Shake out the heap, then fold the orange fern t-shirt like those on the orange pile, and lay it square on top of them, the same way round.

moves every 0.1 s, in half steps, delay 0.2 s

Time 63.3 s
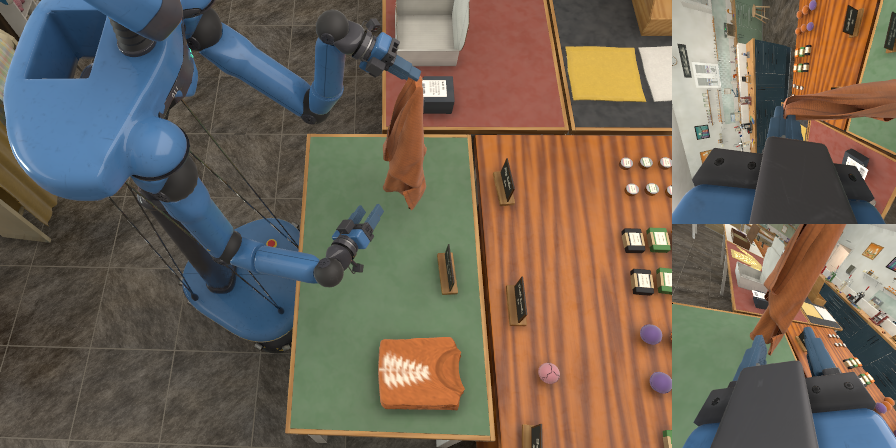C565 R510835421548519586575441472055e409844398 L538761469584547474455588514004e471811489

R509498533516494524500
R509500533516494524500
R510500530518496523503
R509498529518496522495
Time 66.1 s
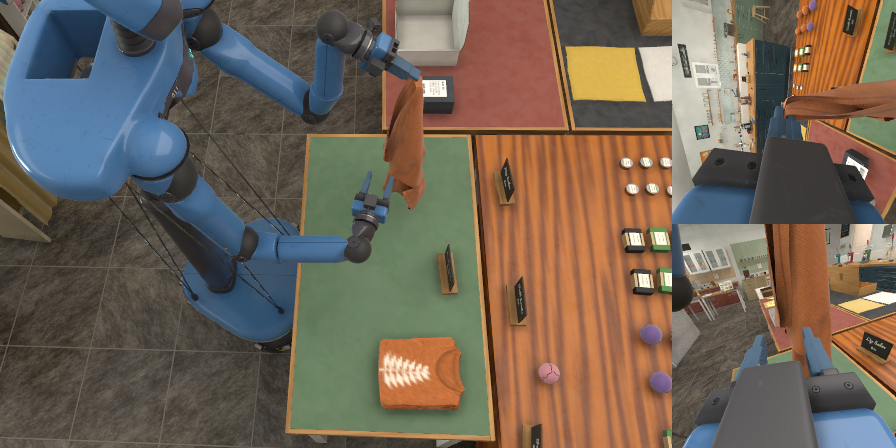C565 R517834446531504595595500469052e420843399 L538761469584547474455588514004e471811489

R504502532
R505500534500504500500
R507500535
R507502535500502500500
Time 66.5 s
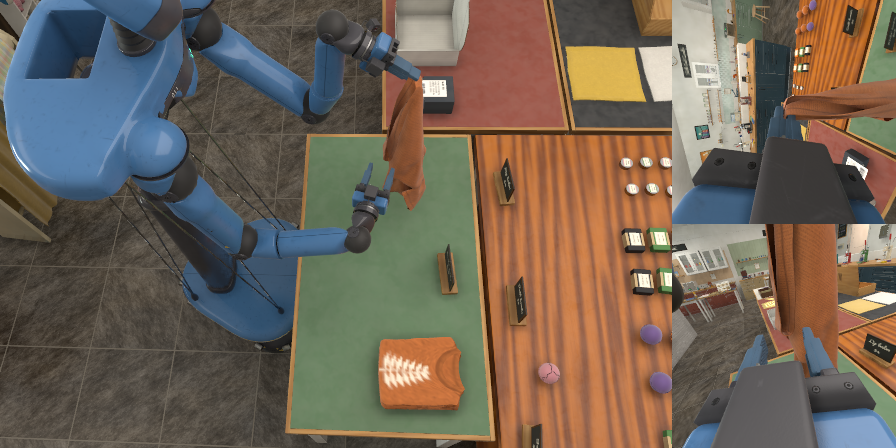C565 R518835453533504594595500467052e420843401 L538761469584547474455588514004e471811489

R507502534500502500500
R507500534
R509500533
R510500530
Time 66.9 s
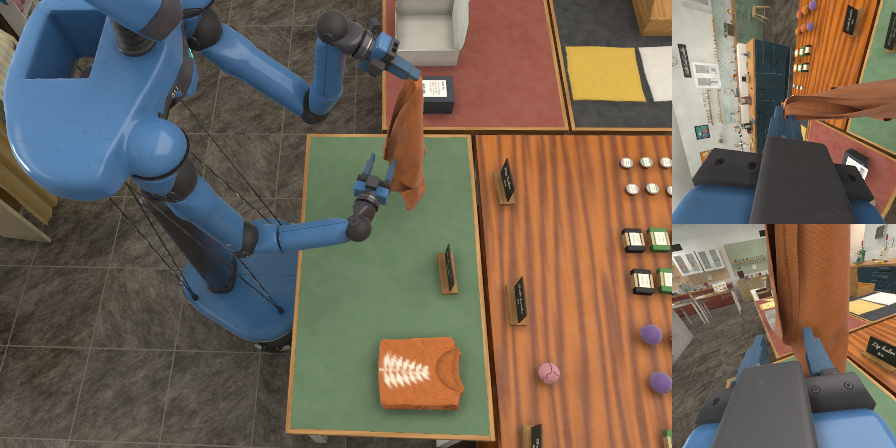C565 R520835461534504594594500466052e420843402 L538761469584547474455588514004e471811489

R507500527
R508500525
R507500523
R506500517
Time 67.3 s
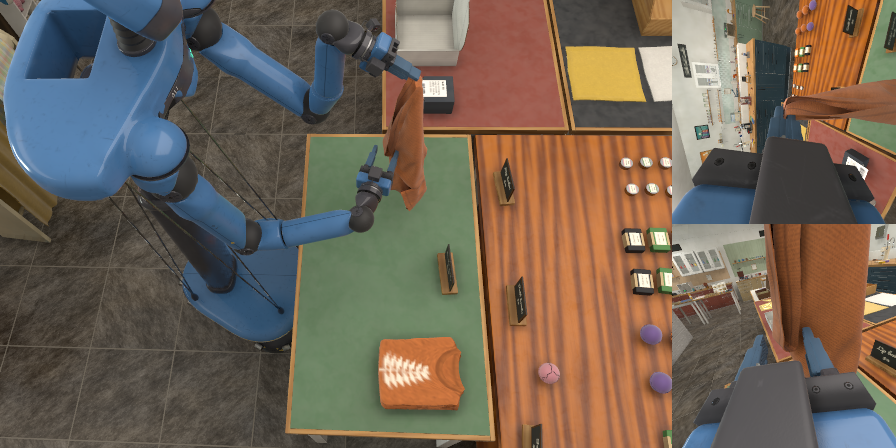C565 R522835467534504594594500466052e422842404 L538761469584547474455588514004e471811489

R503500510
hold
hold
hold
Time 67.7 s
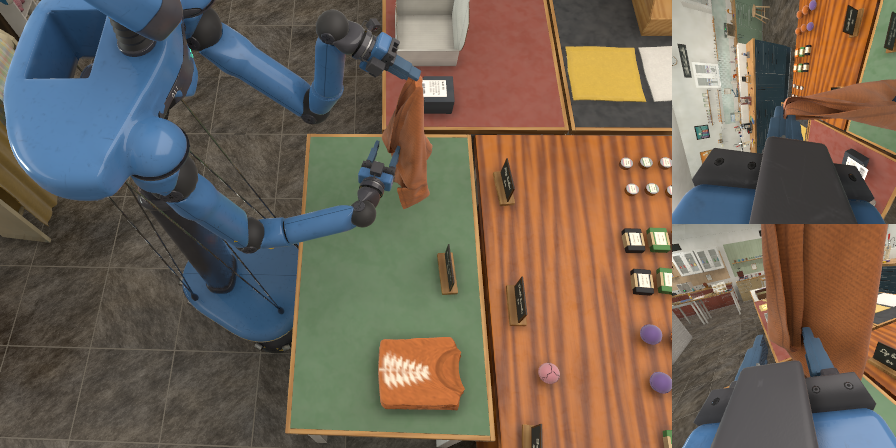C565 R523836471534504594594500466052e424842405 L538761469584547474455588514004e471811489

hold
hold
hold
hold
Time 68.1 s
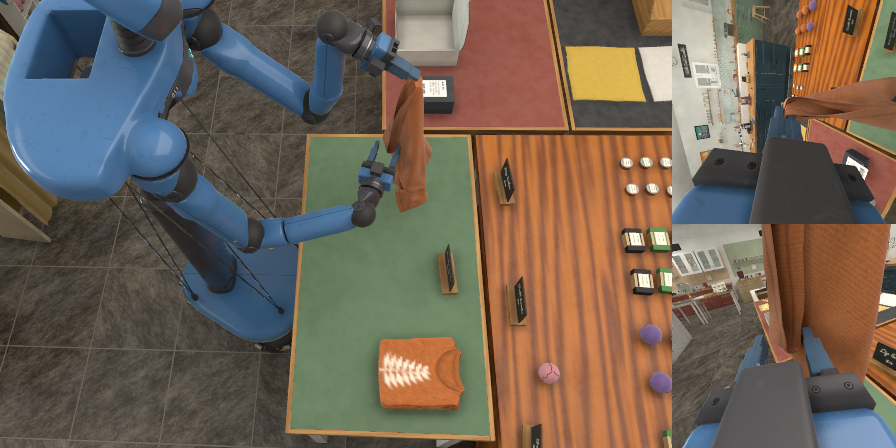C565 R523836471534504594594500466052e424842405 L538761469584547474455588514004e471811489

hold
hold
hold
hold
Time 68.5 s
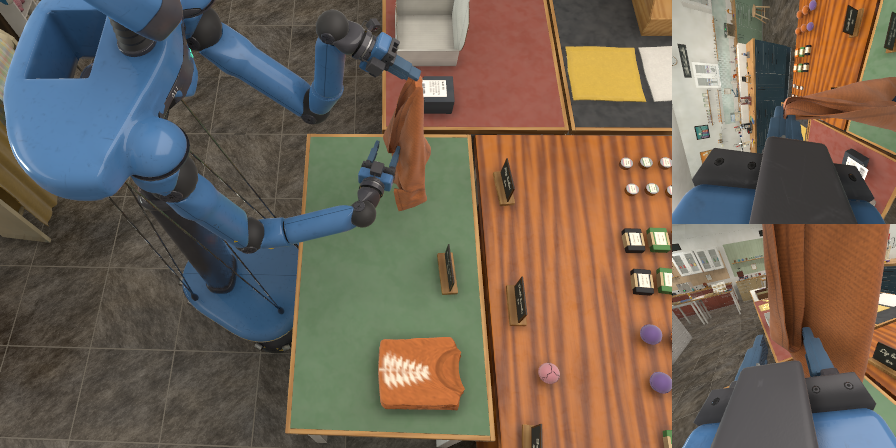C565 R523836471534504594594500466052e424842405 L538761469584547474455588514004e471811489

hold
hold
hold
hold
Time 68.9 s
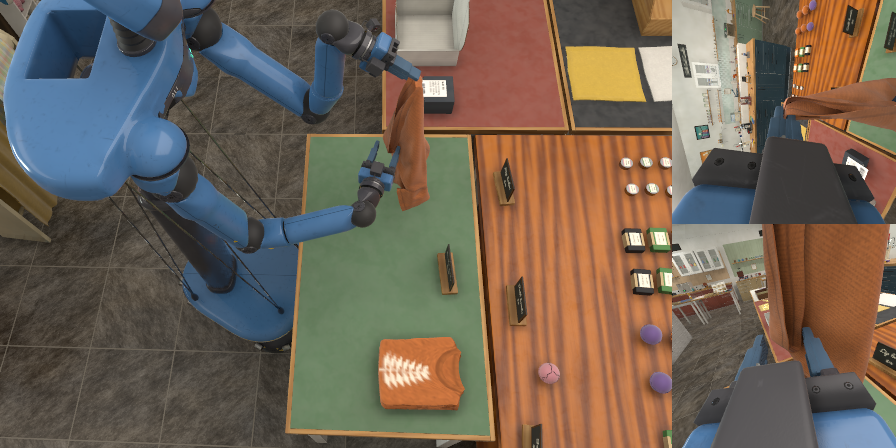C565 R523836471534504594594500466052e424842405 L538761469584547474455588514004e471811489

hold
hold
hold
hold
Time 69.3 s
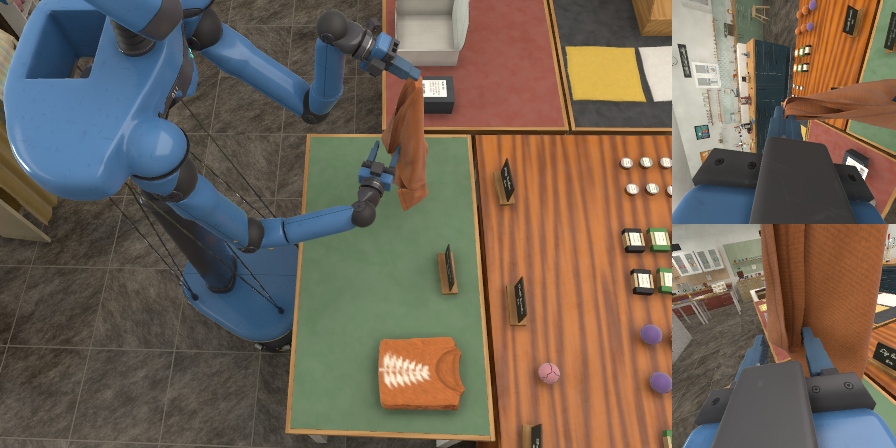C565 R523836471534504594594500466052e424842405 L538761469584547474455588514004e471811489

hold
hold
hold
hold
hold
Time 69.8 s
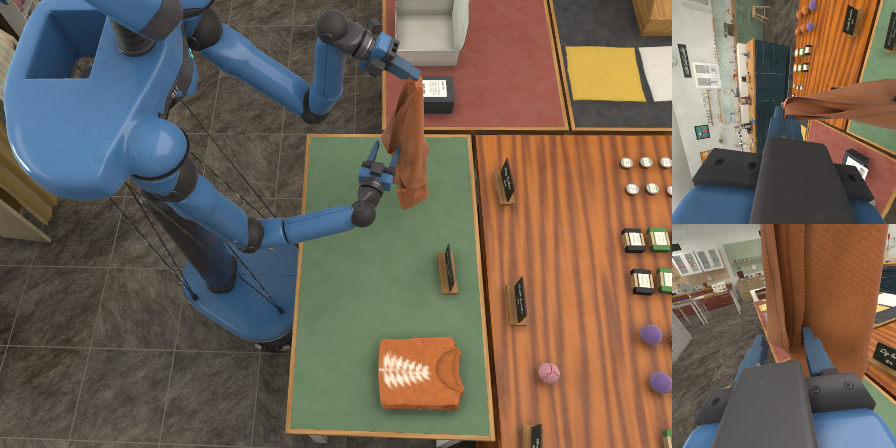C565 R523836471534504594594500466052e424842405 L538761469584547474455588514004e471811489

hold
hold
hold
hold
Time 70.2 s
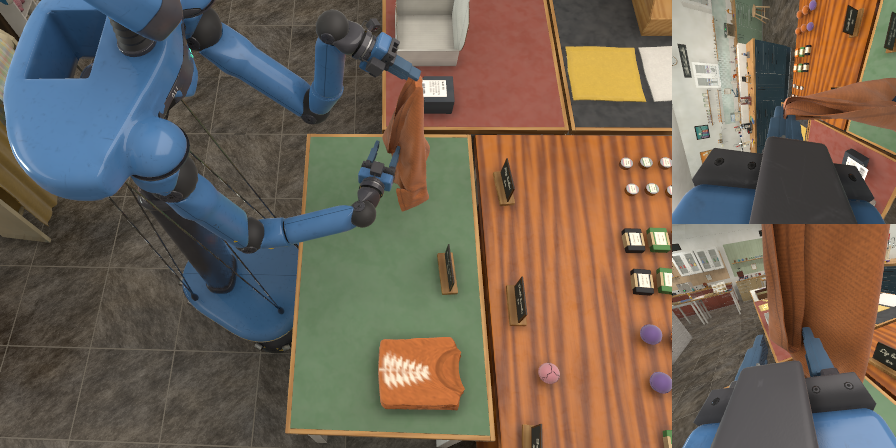C565 R523836471534504594594500466052e424842405 L538761469584547474455588514004e471811489

hold
hold
hold
hold
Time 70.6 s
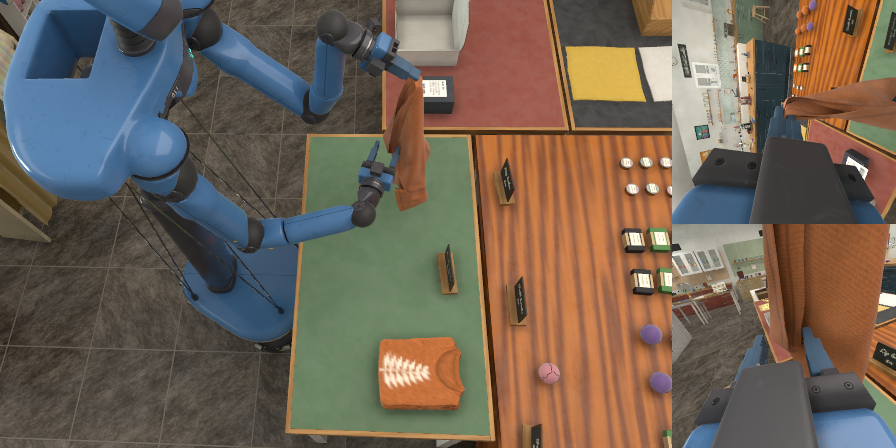C565 R523836471534504594594500466052e424842405 L538761469584547474455588514004e471811489

R503504503500500500490
R508506506500500500476
R508506506
R508508504500502500462
R506504500
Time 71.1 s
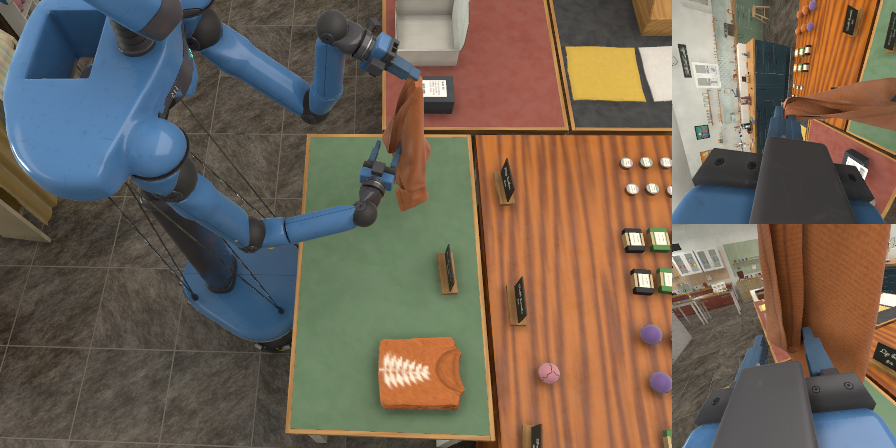C565 R524836471534504594594500466044e425841405 L538761469584547474455588514004e471811489

R504500499
hold
hold
R500498500500500500493
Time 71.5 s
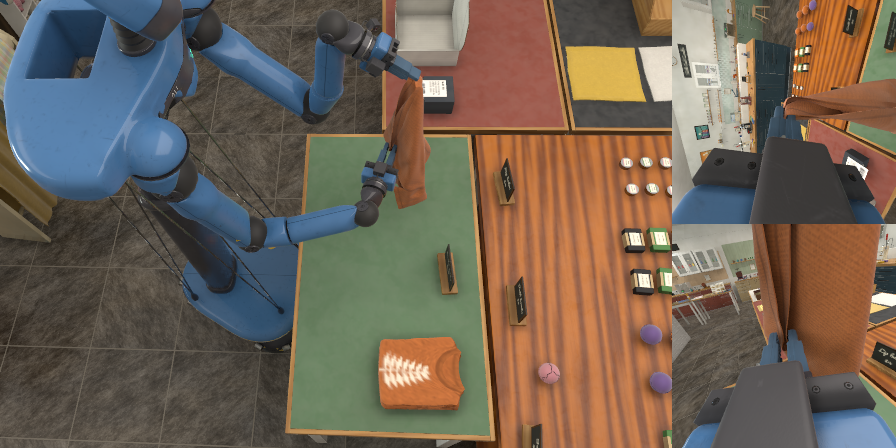C565 R526837471535504594594500465014e426841406 L538761469584547474455588514004e471811489

R500500500500500500493
R502500499500500500495
hold
hold
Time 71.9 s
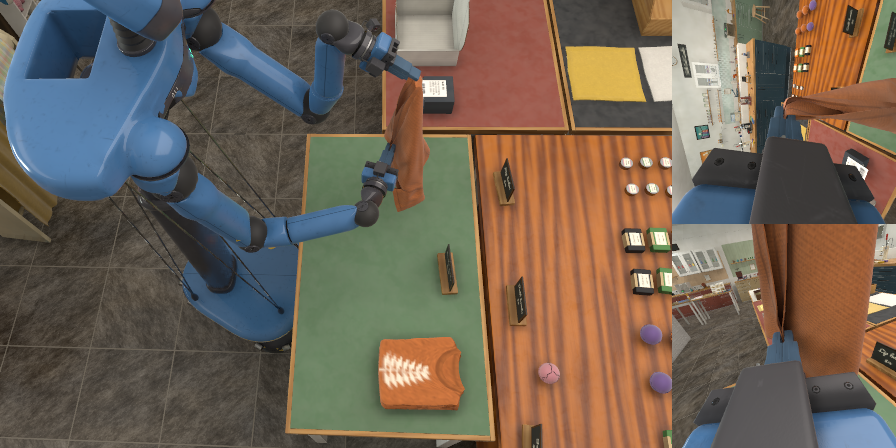C565 R526837471535504594594500465002e426841406 L538761469584547474455588514004e471811489

hold
hold
hold
hold
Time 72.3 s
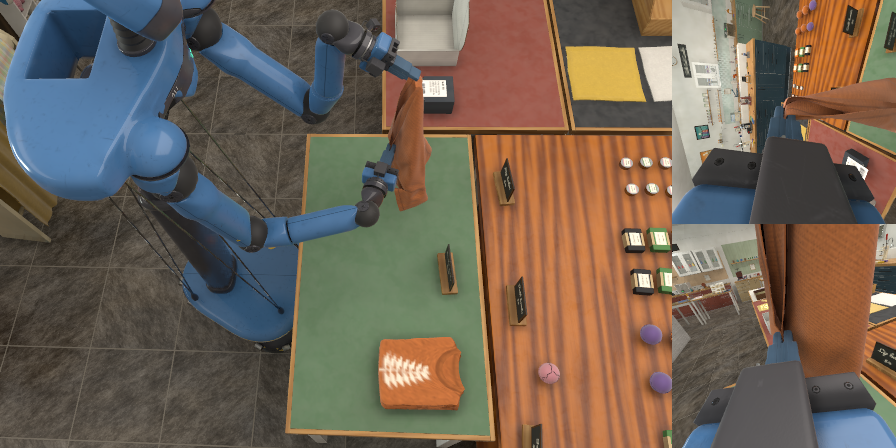C565 R526837471535504594594500465002e426841406 L538761469584547474455588514004e471811489

hold
hold
hold
hold
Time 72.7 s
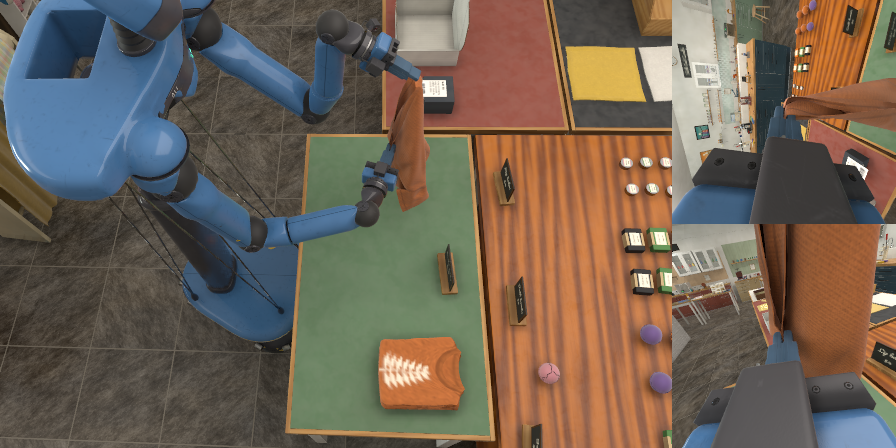C565 R526837471535504594594500465002e426841406 L538761469584547474455588514004e471811489

hold
hold
hold
hold
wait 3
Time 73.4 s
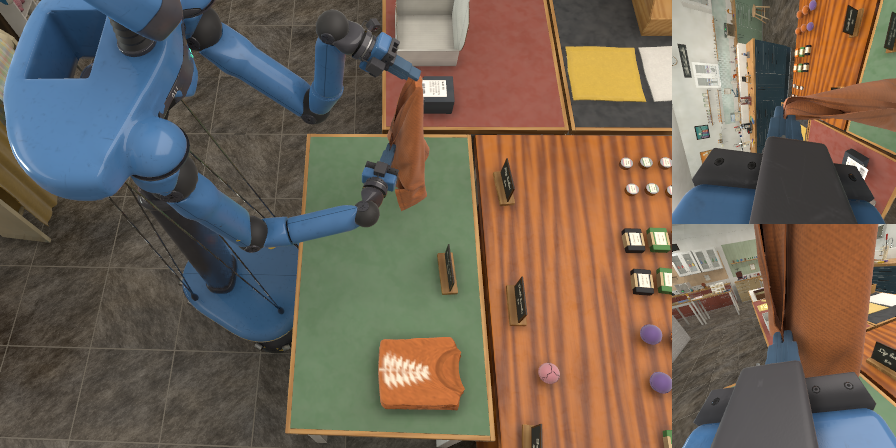C565 R526837471535504594594500465002e426841406 L538761469584547474455588514004e471811489

hold
hold
R498494486495502497500 L499500504
R494488470489504493500 L498502507499500498500
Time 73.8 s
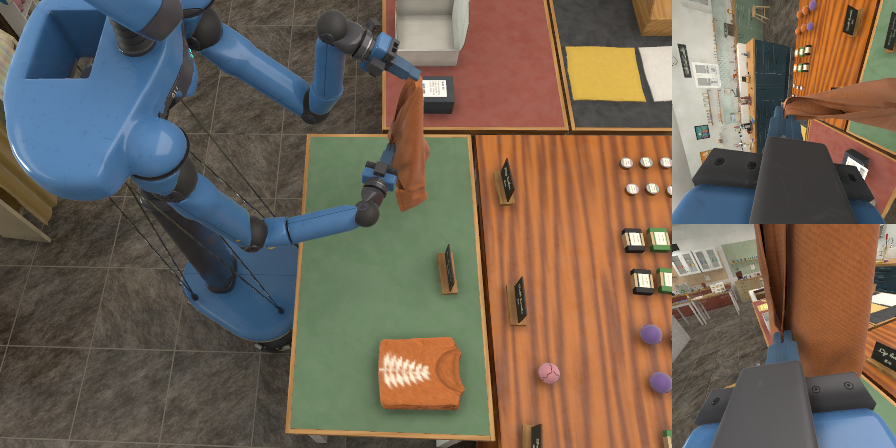C565 R526837471535504594594500465002e426841406 L538761469584547474455588514004e471811489

R494486462487506492500 L497502509
R493484460484506490500 L497502511499498498500
R494480456482506489500 L496502512499498498500
R493478454480508490500 L496502514499498496500
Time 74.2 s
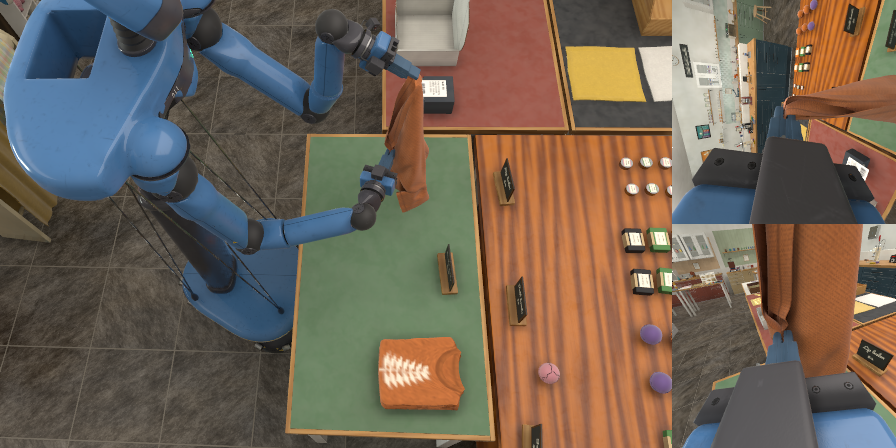C565 R525835465539510592592492462002e424842404 L538761470585546474456589514004e471812490

R495476453479508488500 L499502515
R495476453479508486500 L497504516499498498500
R495472451477510487500 L497504516499498496500
R496470451475510487500 L497504516499498496500
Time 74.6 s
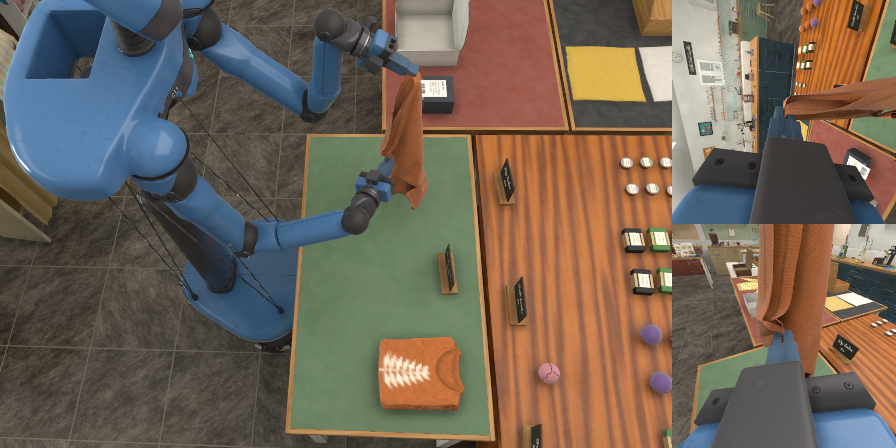C565 R524830454545520587588478459002e421842402 L537762473586544475458590512004e470814492

R498468454474510485500 L495504516499498496500
R499464458474510485500 L495506516
R499462465474510485500 L497506516499498498500
R502460468474510483500 L497506518499498496500
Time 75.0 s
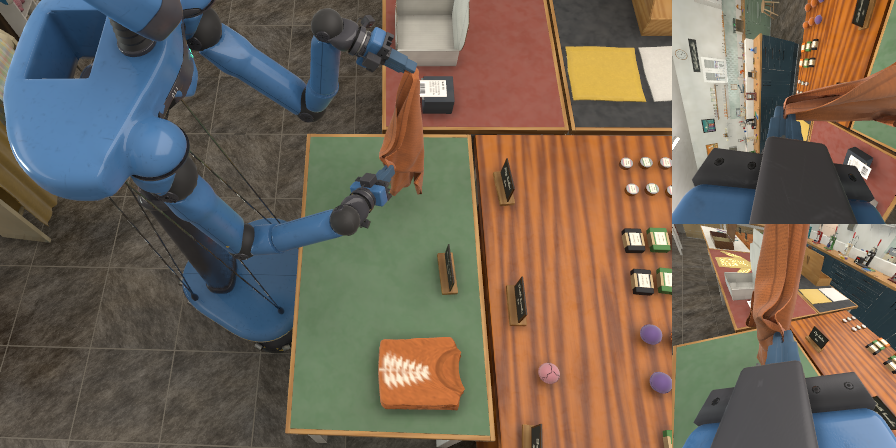C565 R523823443555531578582460458002e420843401 L536763477588542476460591511004e468816495

R503460470474512483500 L495506518499498496500
R503458472472512486500 L495506516501498497500
R502454474472510486500 L495506516501498497500
R504452473474510483500 L495508516499498498500
